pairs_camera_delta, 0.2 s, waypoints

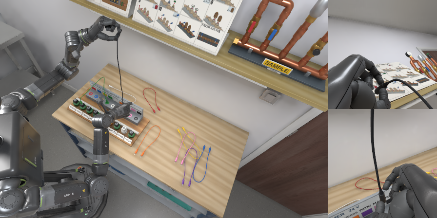R -243 -26 1131, -17 -23 96, 96 -26 11, 13, tips 17 27 106, 17 67 108, 6 43 74, -10 40 67, -22 39 60. L -178 -322 797, 96 10 27, -28 54 79, 1, tips 17 -35 106, 19 -57 108, 7 -45 62, -10 -43 56, -22 -42 51. Base. Camera 2035, 10 -55 -83

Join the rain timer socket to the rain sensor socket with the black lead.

R: position x=+1 y=-1 z=+6 rotation rx=-3.5 ry=-1.6 rz=+0.6 grip=-7 thumb thumb_x=+0 thumb_y=+5 thumb_z=+0 index index_x=+0 index_y=-5 index_z=+0 middle middle_x=+0 middle_y=+0 middle_z=+0 ring ring_x=+0 ring_y=+0 ring_z=+0 little little_x=+0 little_y=+0 little_z=+0 | L: position x=+0 y=+0 z=+0 grip=-1 thumb thumb_x=+2 thumb_y=-5 thumb_z=-2 index index_x=+1 index_y=+6 index_z=-3 middle middle_x=+0 middle_y=+0 middle_z=+0 ring ring_x=+0 ring_y=+0 ring_z=+0 little little_x=+1 little_y=+1 little_z=+0 | base forward=+0 left=+0 turn_left=+0.0
